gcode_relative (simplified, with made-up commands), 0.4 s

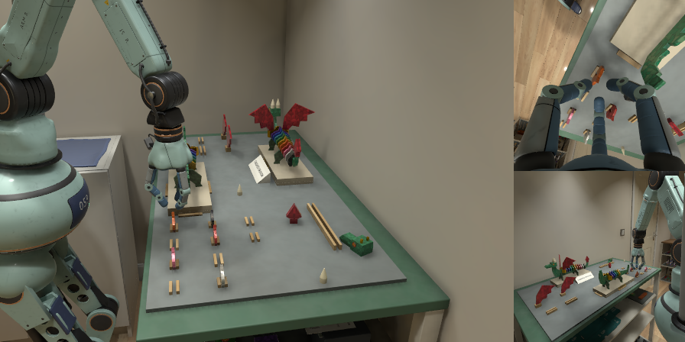R 356 -186 86, 0 0 -100, 99 11 0, 26, tips 0 -21 147, 18 10 146, -18 10 147. Base. Camera 449 -1036 514, 11 91 -39, 99 -11 1

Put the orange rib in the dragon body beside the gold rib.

G91 G1 X-0.7 Y-1.6 Z-3.6 A-0.2 B-0.1 C-1.3 S26.1
